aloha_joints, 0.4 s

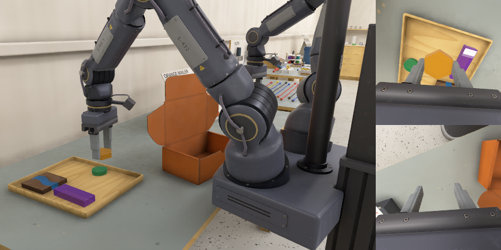R joints -34 4 -41 119 -21 57 4, 342 -289 211, 0 0 -100, 1 100 0, 60. L joints 17 28 3 102 -28 49 30, 447 331 121, 0 0 -100, -43 90 0, 51. Torso joints 513. Base. Camera -296 805 462, 64 -72 -29, -74 -67 2
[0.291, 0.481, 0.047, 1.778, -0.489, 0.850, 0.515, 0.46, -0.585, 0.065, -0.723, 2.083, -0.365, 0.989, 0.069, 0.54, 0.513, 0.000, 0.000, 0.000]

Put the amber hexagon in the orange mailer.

[0.117, 0.260, 0.100, 2.055, -0.495, 0.887, 0.687, 0.37, -0.585, 0.066, -0.723, 2.082, -0.364, 0.988, 0.068, 0.54, 0.513, 0.000, 0.000, 0.000]
